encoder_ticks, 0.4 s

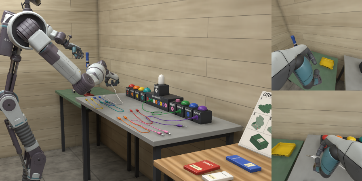R joints 54 8 -57 86 11 -66 80, 746 210 88, 8 47 -88, 98 -18 0, 0, tips 25 45 132, 28 73 135, 9 56 79. L joints 30 104 -35 121 50 -35 102, 586 526 303, 31 -35 -88, -76 -65 0, 10, tips 25 -36 133, 26 -80 136, 8 -54 93. Torso joints 539. Base. Camera -347 -2400 553, 44 88 -17, 89 -45 -1
2662,2134,1404,3030,2178,1297,2958,0,25,45,132,28,73,135,9,56,79,2388,3231,1653,3427,2622,1645,3214,10,25,-36,133,26,-80,136,8,-54,93,539,0,0,2048

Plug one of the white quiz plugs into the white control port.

2659,2137,1409,3036,2175,1286,2964,0,25,48,131,28,70,133,9,56,79,2388,3231,1653,3427,2622,1645,3214,10,24,-36,133,25,-80,136,8,-54,93,539,0,0,2048
